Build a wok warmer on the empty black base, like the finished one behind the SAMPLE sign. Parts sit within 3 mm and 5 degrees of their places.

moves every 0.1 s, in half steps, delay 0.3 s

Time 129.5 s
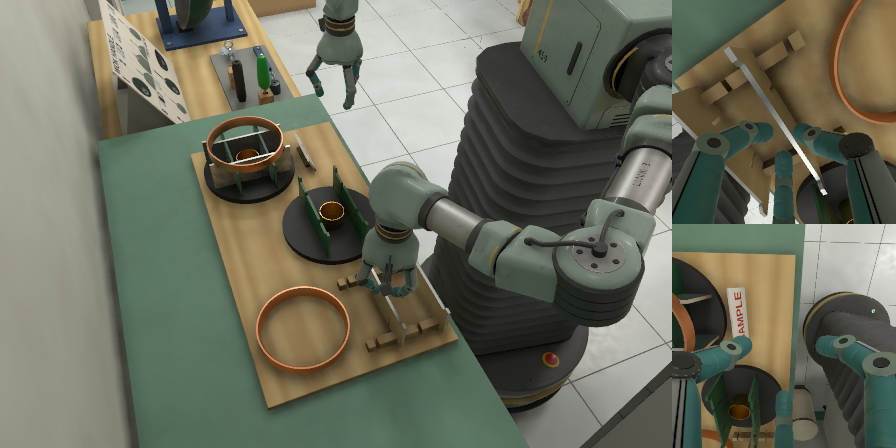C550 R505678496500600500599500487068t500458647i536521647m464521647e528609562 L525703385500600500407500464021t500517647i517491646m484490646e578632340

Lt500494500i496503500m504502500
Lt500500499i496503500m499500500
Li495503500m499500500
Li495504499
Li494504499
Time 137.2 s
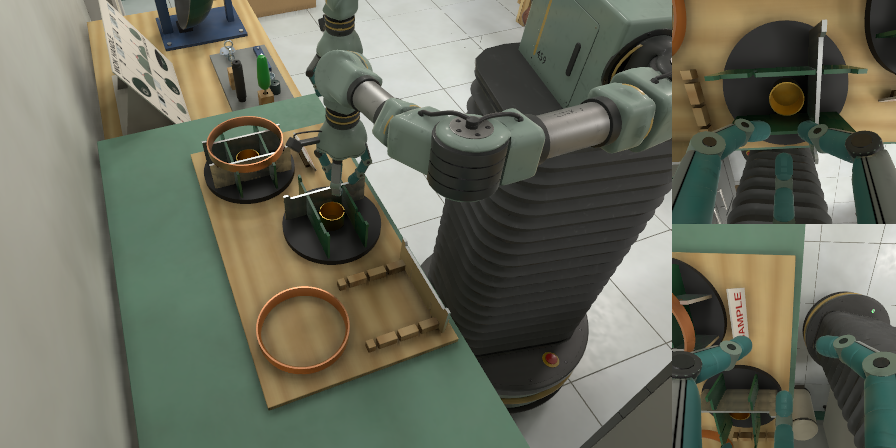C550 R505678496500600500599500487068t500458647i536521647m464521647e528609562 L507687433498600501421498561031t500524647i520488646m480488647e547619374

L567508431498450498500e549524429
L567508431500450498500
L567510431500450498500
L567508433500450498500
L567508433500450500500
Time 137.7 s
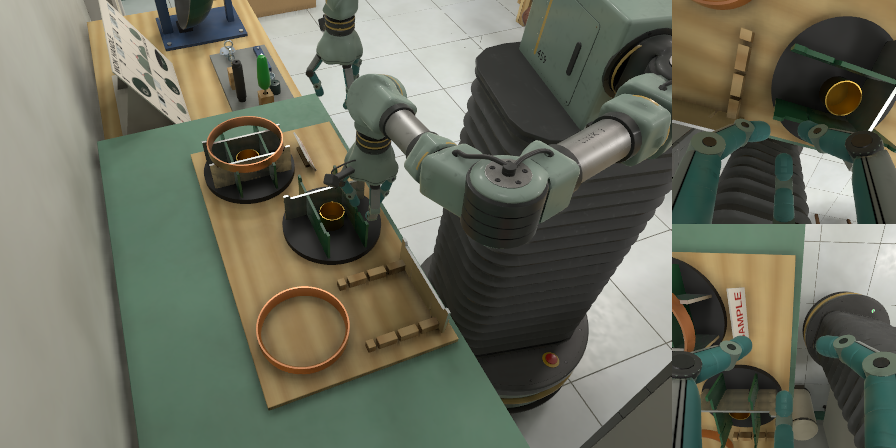C550 R505678496500600500599500487068t500458647i536521647m464521647e528609562 L521689419499600500405499530031t500524647i520488646m480488647e557623359

L567508433498450500500
L565508432498452500500
L564508434500452498500
L562510436500452498500
L559512441500454498500
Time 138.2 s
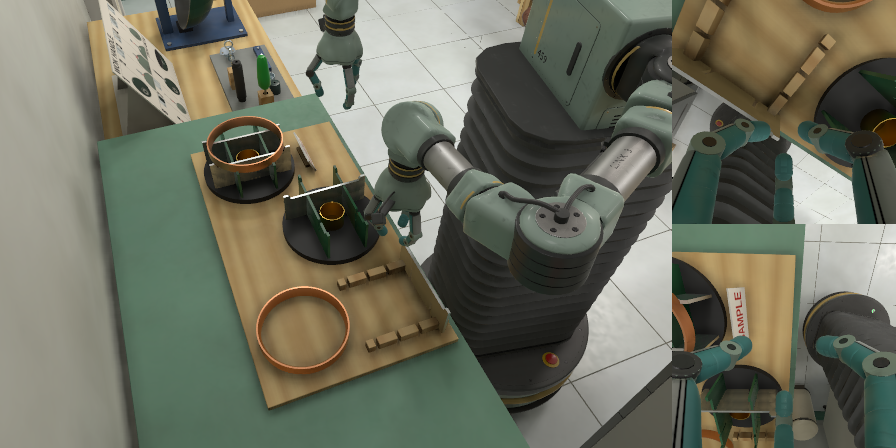C550 R505678496500600500599500487068t500458647i536521647m464521647e528609562 L534691405499600500400499495031t500524647i520488646m480488647e570627345

L552520448498460498500
L537532464498474500500
L522540479
L512532492500496500500
hold
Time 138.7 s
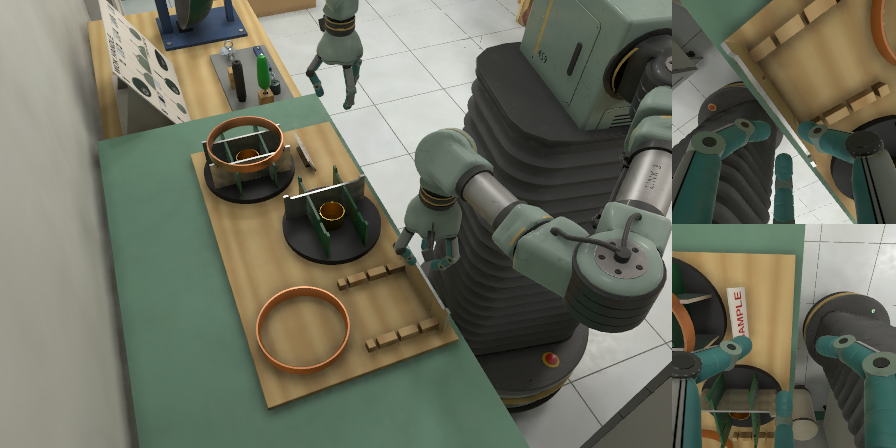C550 R505678496500600500599500487068t500458647i536521647m464521647e528609562 L544695393500600500406500466031t500524647i520488646m480488647e584630336

L502504500
hold
hold
L502510502t500495500i497502500m504502500
L499522504i496502500m504503500
L499532504t500495500i496502500m504503500
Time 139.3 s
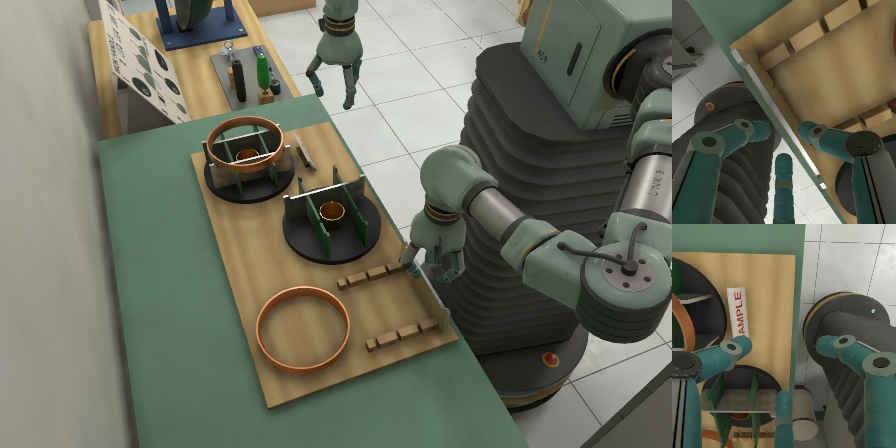C550 R505678496500600500599500487068t500458647i536521647m464521647e528609562 L545700392500600500407500464031t500524647i520488646m480488647e586632335

L498532502t500495500i496503500m505503500
L498524500t500495500i496503500m505503500
L498514500t500495500i496503500m505502500
L500506500t500495500i495502500m505503500
Lt500495500i495502500m505503500
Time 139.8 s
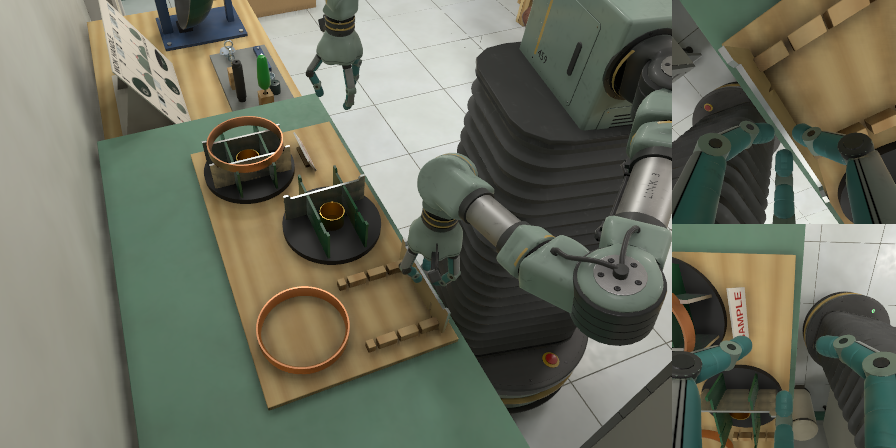C550 R505678496500600500599500487068t500458647i536521647m464521647e528609562 L545705393500600500407500464017t500516647i515491647m485492647e585635336

Lt500495500i495502500m505503500
Lt500500499i495503500m501501500
Li495504499
Li495504499
Lt500494498i494504496m507505496
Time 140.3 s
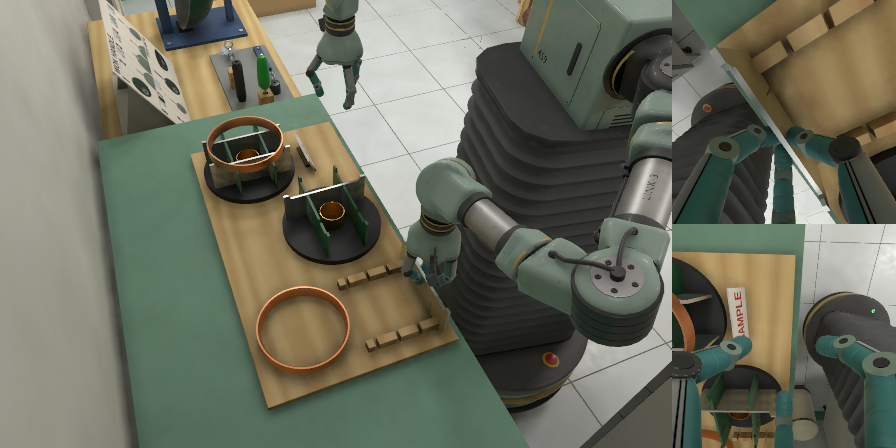C550 R505678496500600500599500487068t500458647i536521647m464521647e528609562 L545706392500600500407500464007t500512648i510493647m491493648e585636336

L502494500t500484493i484510488m518511488
L502478502t500476487i475516479m527516479
L502458502t500475484i474517476m528517476
L502438502
L502428500500502500500
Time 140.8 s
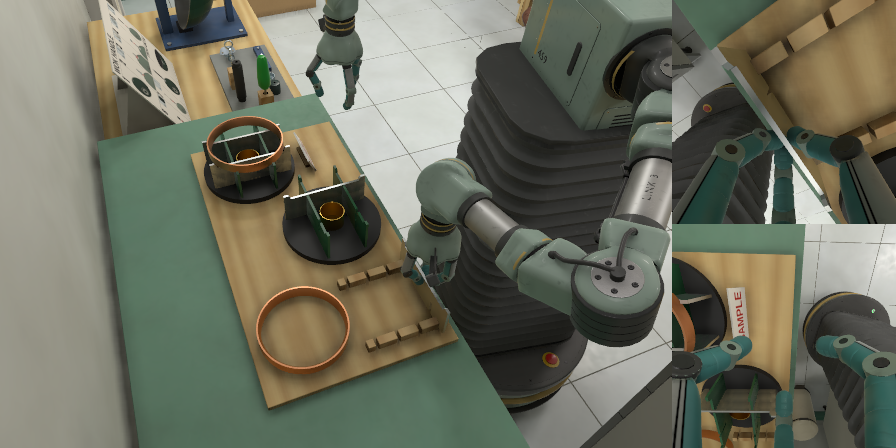C550 R505678496500600500599500487068t500458647i536521647m464521647e528609562 L545706392500600500407500464001t500511647i505495646m494495646e585636336

L502436500500514500500
L502450500500530500500
L497462504500542500500
L492466509500546500500
L483470517500548500500
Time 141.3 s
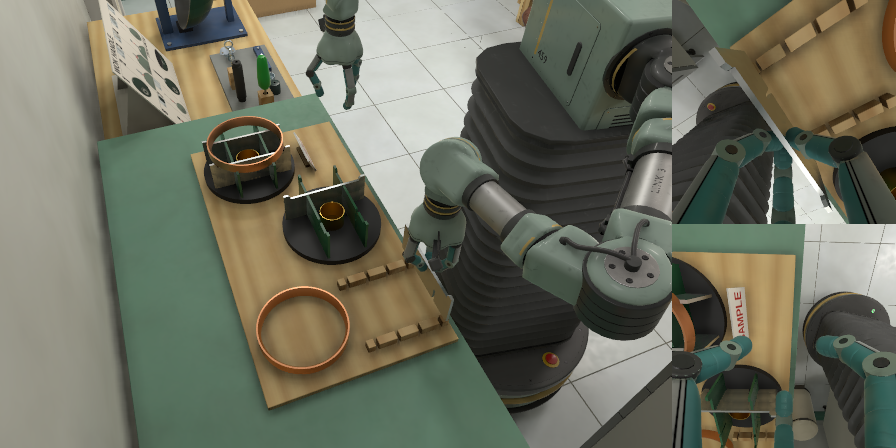C550 R505678496500600500599500487068t500458647i536521647m464521647e528609562 L545694392500600500404500471000t500510646i504495645m494496646e585629335

L475472524500548500500
L466476531500550500500
L461478536500548500500
L454478541500548500500
L452478542500548500500
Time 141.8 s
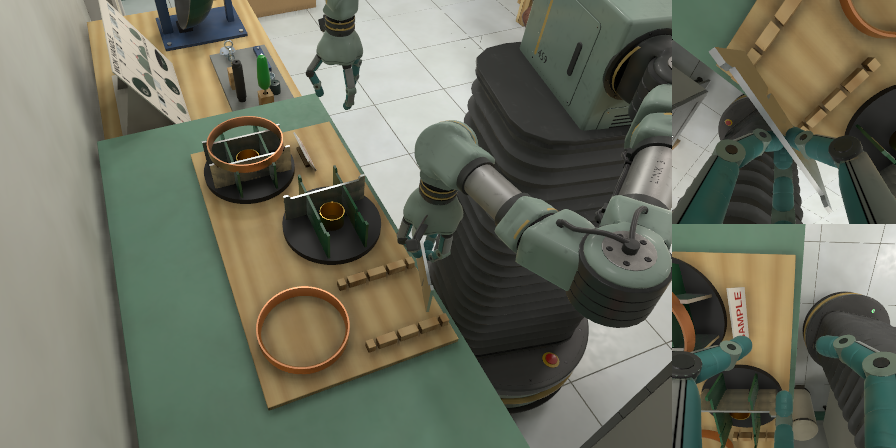C550 R505678496500600500599500487068t500458647i536521647m464521647e528609562 L541689396500600500400500503000t500510646i504495645m494496646e580625338

L450478544500548500500
L449476546500548502500
L449476546500548502500
L447476546500550502500
L447478546500550502500
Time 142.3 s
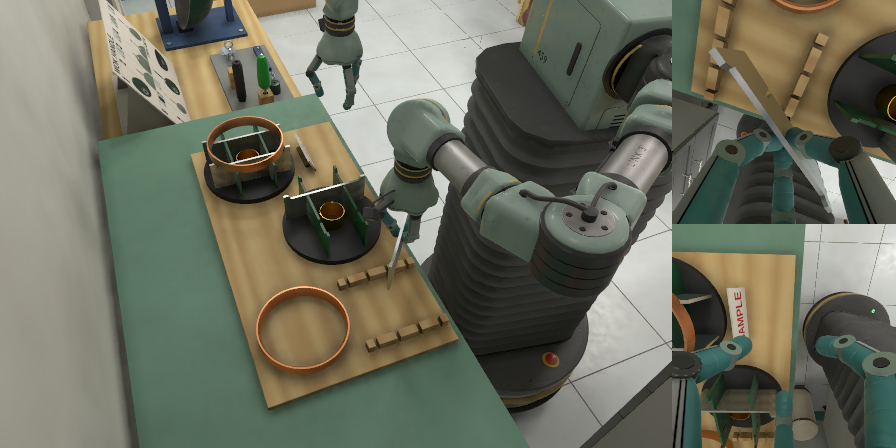C550 R505678496500600500599500487068t500458647i536521647m464521647e528609562 L531685404500600500407500537000t500510646i504495645m494496646e570620346

L447478546500550500500
L447478546500548500500
L449478546500548500500
L449476546500548502500
L450478544502548502500
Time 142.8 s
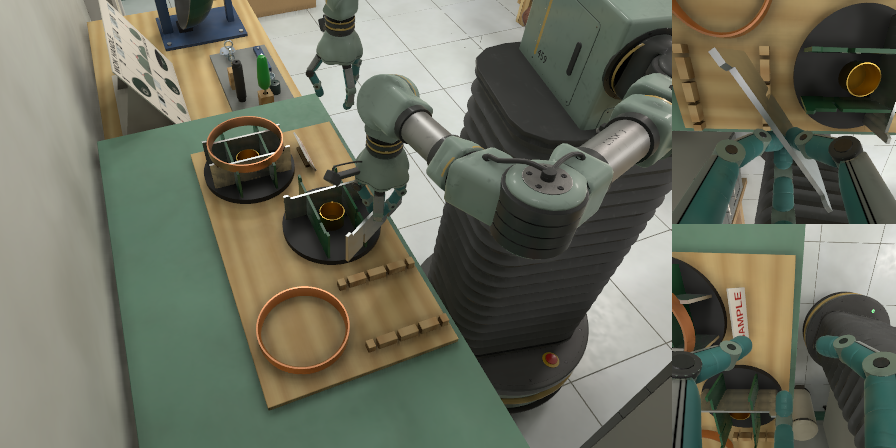C550 R505678496500600500599500487068t500458647i536521647m464521647e528609562 L520681413500600500425500566000t500510646i504495645m494496646e560616356

L454480541502548502500
L457486537500548500500
L462506534500540500500
L464528530500530500500
L478546522500518500500
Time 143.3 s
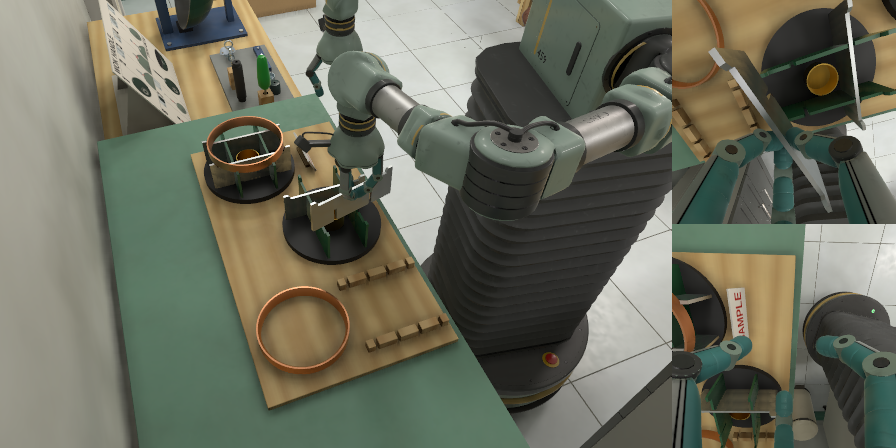C550 R505678496500600500599500487068t500458647i536521647m464521647e528609562 L509678422500600500451500587000t500510646i504495645m494496646e552612366

L488550512
L497536504
hold
hold
hold
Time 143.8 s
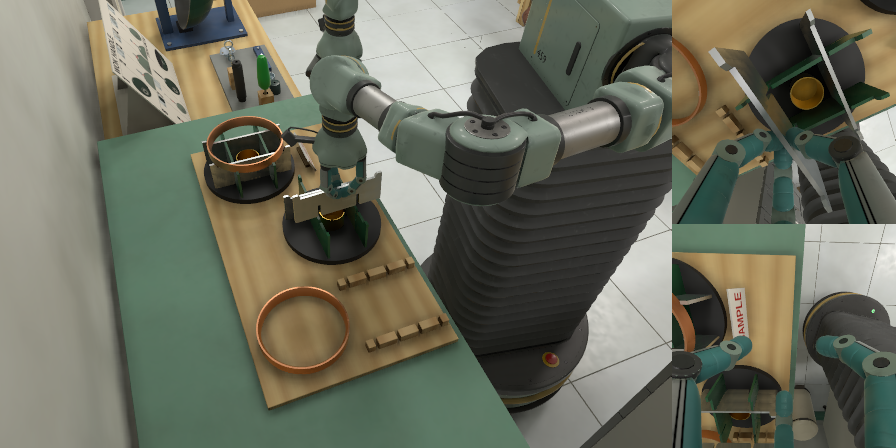C550 R505678496500600500599500487068t500458647i536521647m464521647e528609562 L504686426501600500464500593000t500510646i504495645m494496646e548616372

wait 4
L504496499
hold
hold
hold
L505502497502502502500
L507508495504504503500
L507520493
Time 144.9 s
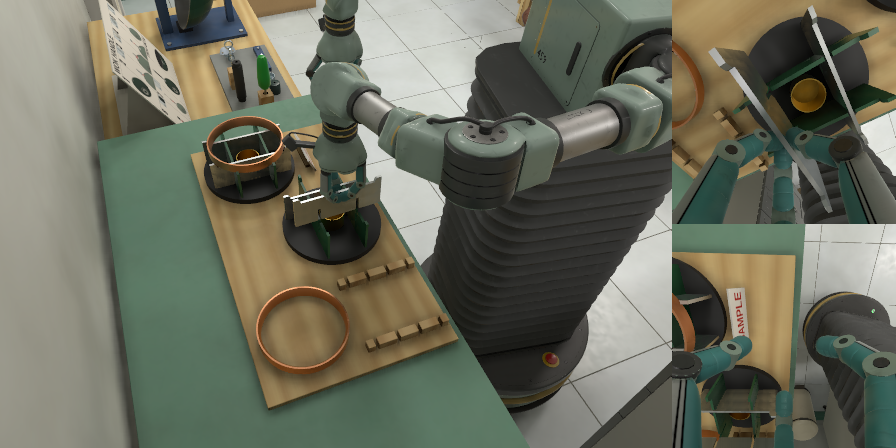C550 R505678496500600500599500487068t500458647i536521647m464521647e528609562 L504686426500600500464500593000t500510646i504495645m494496646e549616372

L507530497
L504540499
L504544501
L502546500
L502546500
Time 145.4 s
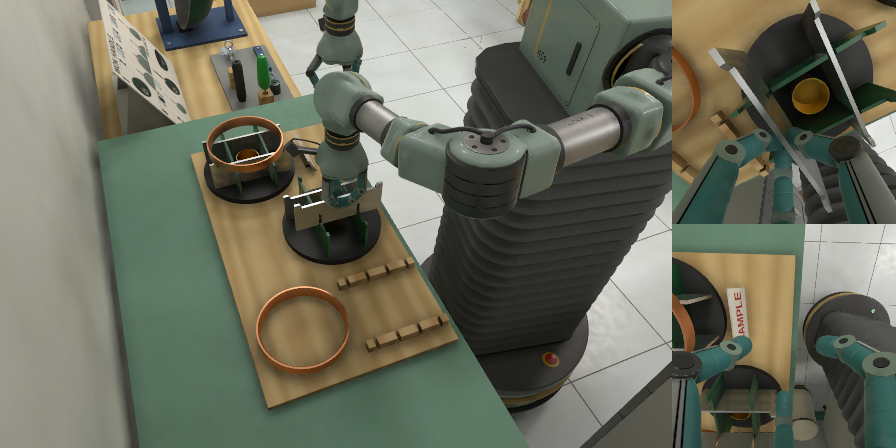C550 R505678496500600500599500487068t500458647i536521647m464521647e528609562 L505691425499600501466498594000t500510646i504495645m494496646e549620370

L502542498
L504536499
L502524498
L502516498
hold
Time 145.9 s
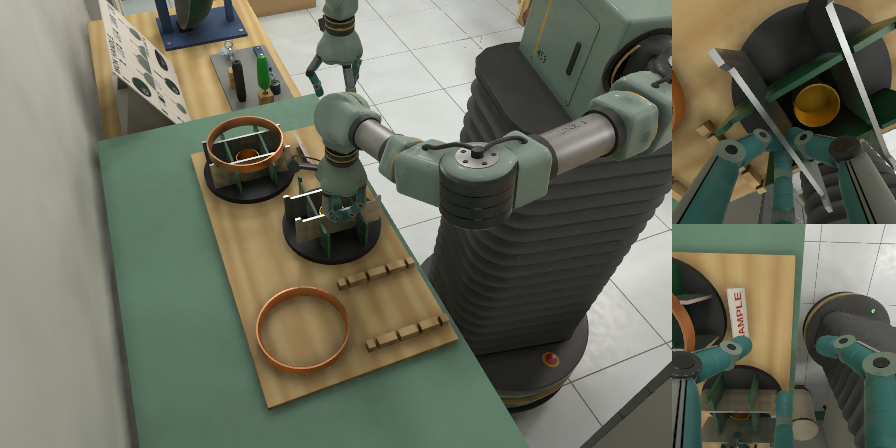C550 R505678496500600500599500487068t500458647i536521647m464521647e528609562 L505701425499600501466498594000t500510646i504495645m494496646e549626371

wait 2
Lt500482489i480513484m521513484
L502496500t500494497i493505496m508505496
Lt500501500i501500500m499500500
L502490500t500502500i502499500m498499500
L504472499t500503499i503498499m497498499
L502448498t500503499i503498499m497498499
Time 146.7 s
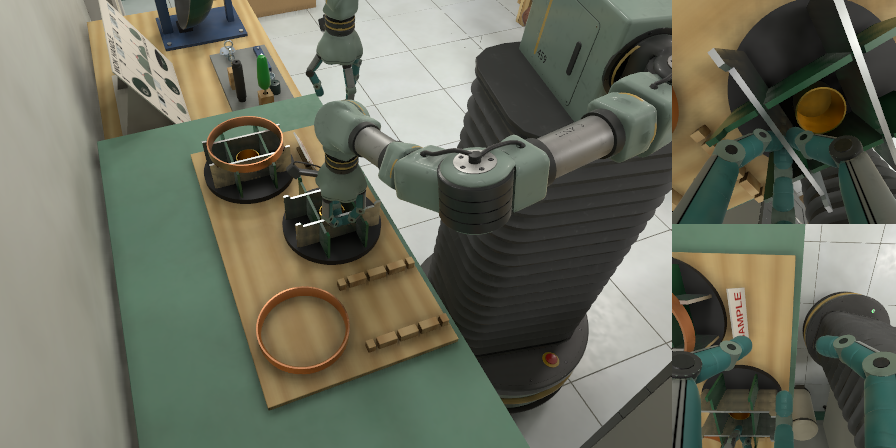C550 R505678496500600500599500487068t500458647i536521647m464521647e528609562 L505703425499600501466498594001t500511647i505495646m494495646e549627371

L501414494t500512499i513494500m489494500
L498396486t500510500
L488418453500494500500t500506500i510496501m491496501
L478462417500486500500t500501501i505498501
L469508389500482500500
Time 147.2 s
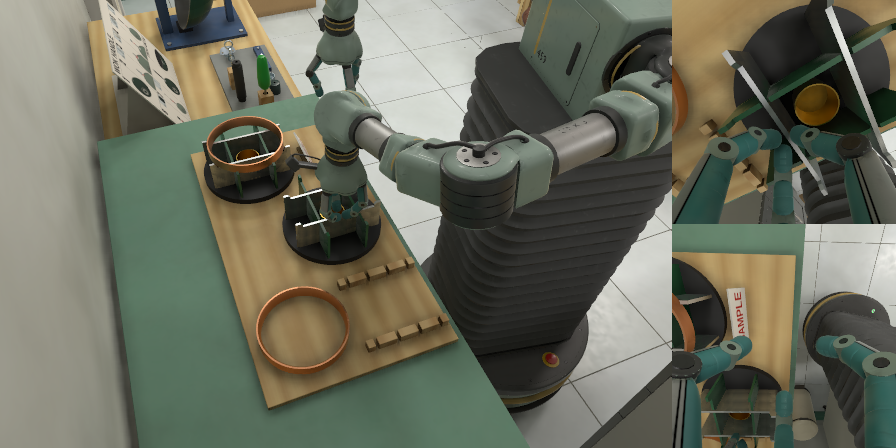C550 R505678496500600500599500487068t500458647i536521647m464521647e528609562 L505694425499600501466498594018t500520646i512491645m487491646e550620370

L465536376500482500500
L465548374500482500500
L463552374498482500500
L465552376498480500500
L465552376498480500500
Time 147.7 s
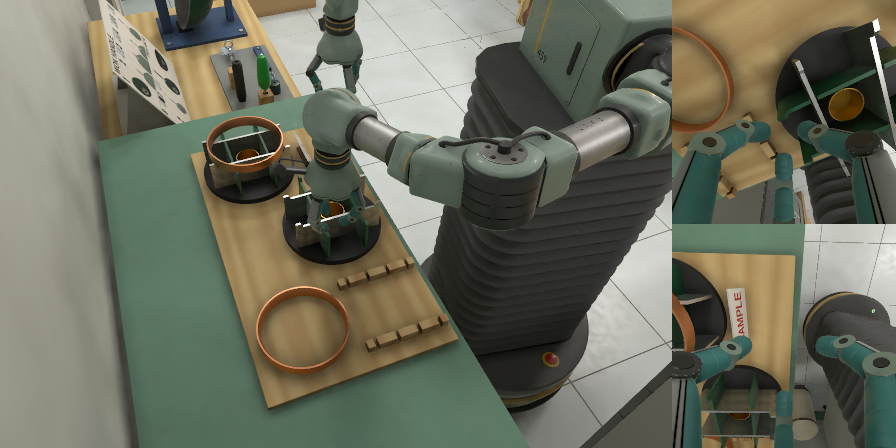C550 R505678496500600500599500487068t500458647i536521647m464521647e528609562 L499690407499600501457498590030t500524647i520488646m480489646e555619362

L465552376498480500500
L466554380498480500500
L474550406
L484544438
L493528470
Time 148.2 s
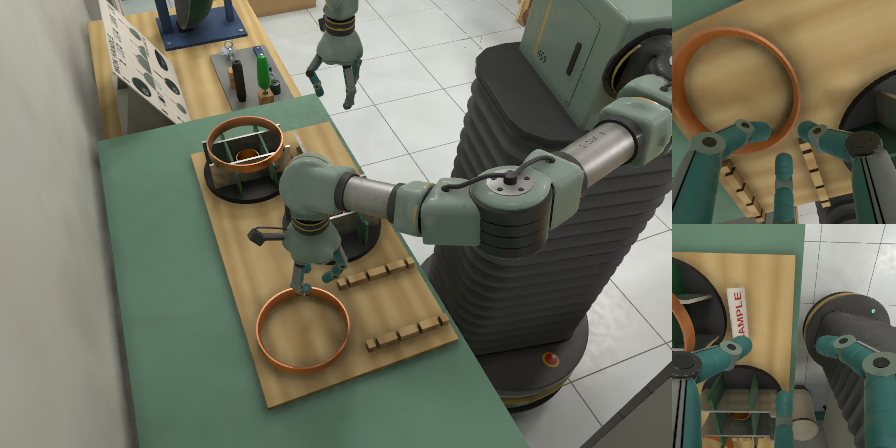C550 R505678496500600500599500487068t500458647i536521647m464521647e528609562 L491701382500600501445499584030t500523647i520488646m480489646e557626359

hold
hold
hold
hold
hold
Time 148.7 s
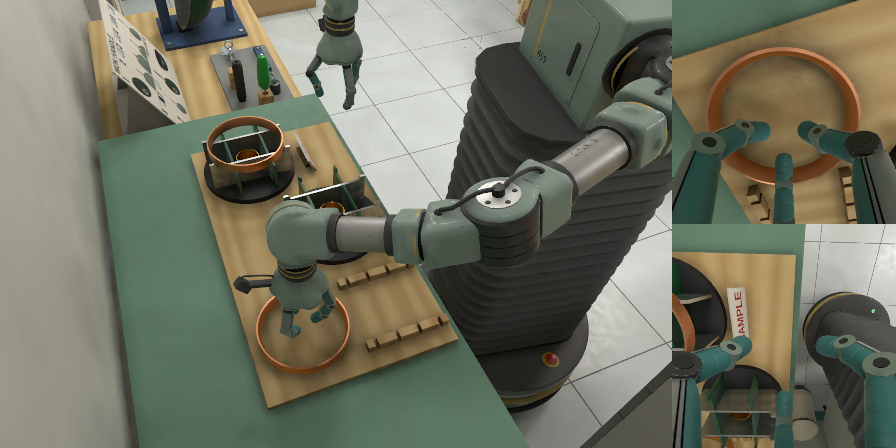C550 R505678496500600500599500487068t500458647i536521647m464521647e528609562 L488709372500600500441500581030t500523647i520488646m480489646e556631361

hold
L504498503
hold
L504496503
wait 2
Lt500505501i505498502m495497502
Lt500526504i523487505m476486505
Lt500555499i550472499m450471499
Lt500568488i560465489m440466489
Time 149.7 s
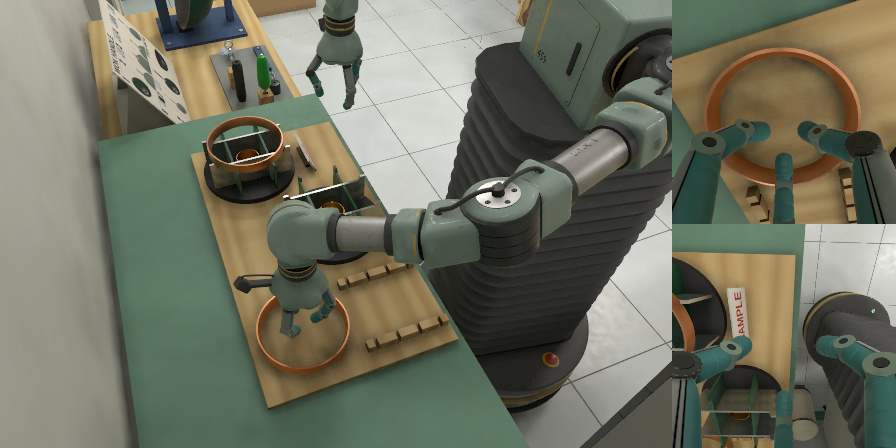C550 R505678496500600500599500487068t500458647i536521647m464521647e528609562 L488709372500600500442500581031t500524647i520488647m480488647e556631361

Lt500559478i555468478m446469478
Lt500536479i535480479m465480479
Lt500517487
Lm493496494
hold
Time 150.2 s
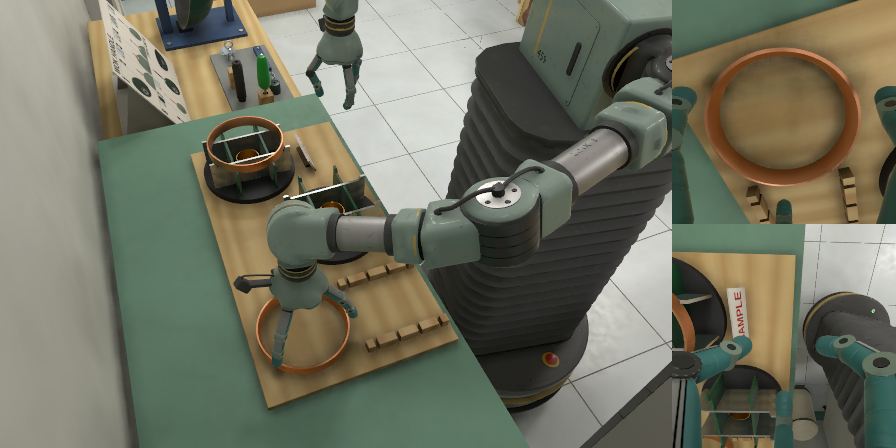C550 R505678496500600500599500487068t500458647i536521647m464521647e528609562 L488709372500600500442500581142t500600635i589449635m411449635e556631361

hold
L504512501t500498502i498501502m502501502
L504528501500498500500t500495504i495503503m505503503
L504538501
L502536500t500496503i495502503
